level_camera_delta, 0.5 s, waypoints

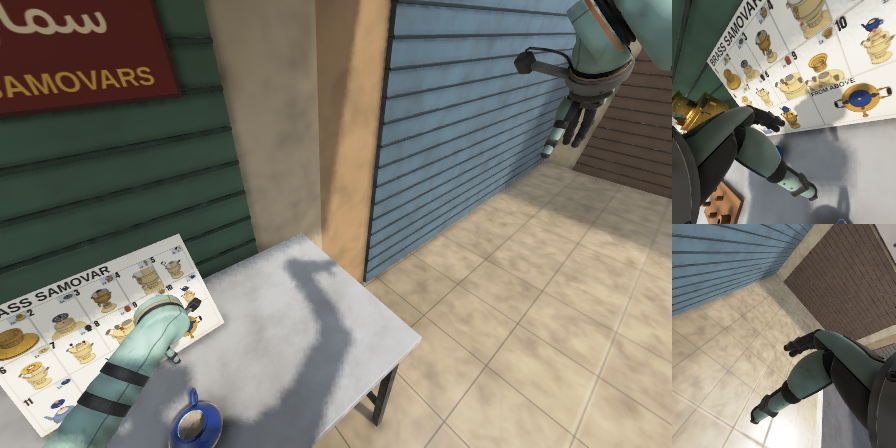R 386 164 452, 1 100 1, 81 -1 59, 81, tips 13 -10 103, 18 89 104, 3 90 105. L -401 607 311, 0 100 0, 99 0 -14, 81, tips 12 11 103, 20 -89 104, 6 -89 105. Base. Camera 743, 1 59 80, 100 -1 0

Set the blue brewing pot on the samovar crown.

R506503502500500500500t500500500 L504499502500501500500t500500501i500500500m499499500 B533398605
